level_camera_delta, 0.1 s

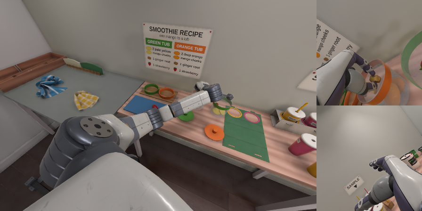R 564 244 -97, 6 2 100, 93 -36 -5, 96, tips 15 -12 123, 21 106 124, 4 106 125, -13 107 122, -28 104 102. L 266 506 607, -14 92 37, -19 34 -92, 23, tips 14 -25 126, 22 -54 125, 6 -72 126, -10 -40 66, -21 -39 60. Base. Head 48 45. Camera 599, 0 71 71, 100 0 0

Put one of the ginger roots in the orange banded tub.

R500500500 L500500500500500500485t500497500i500503499r500500500l500500500 B500500500
